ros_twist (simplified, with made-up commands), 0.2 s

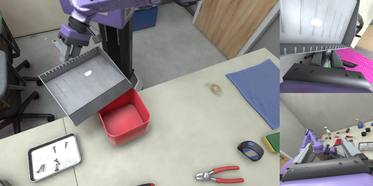R 401 -73 450, 17 98 -7, 92 -18 -36, 94. L 426 80 186, 56 -23 -80, 74 -30 60, 30. Camera 745 466 648, -52 -15 -84, -35 93 5

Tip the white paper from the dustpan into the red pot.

right_twist: {linear: {x: 0.000, y: 0.000, z: 0.000}, angular: {x: 0.00, y: 0.00, z: 0.00}}
right_gripper: {position: 0.094}
left_twist: {linear: {x: 0.004, y: 0.007, z: 0.026}, angular: {x: -0.11, y: 0.08, z: 0.00}}
left_gripper: {position: 0.000}
